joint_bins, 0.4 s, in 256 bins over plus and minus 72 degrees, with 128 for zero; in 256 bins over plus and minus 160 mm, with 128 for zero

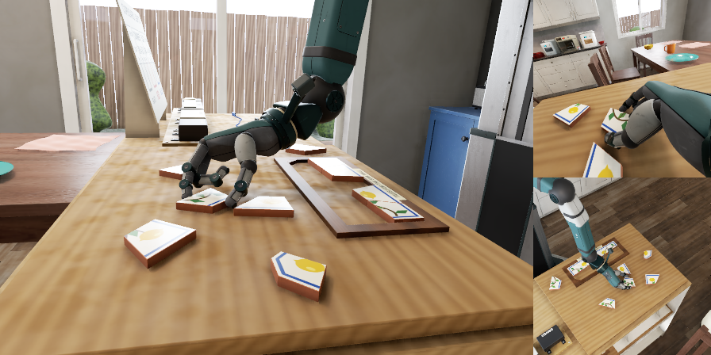R joints -14 95 74 -50 64, 668 193 31, 41 66 -63, 85 -53 0, 31, tips 16 13 124, 15 75 125, 7 44 72. Torso joints 936. Camera 726 674 203, -26 -92 -29, -96 26 3

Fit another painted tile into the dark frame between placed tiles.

128 119 130 151 105 44 128 128 128 128 127 128 128 128 125 128
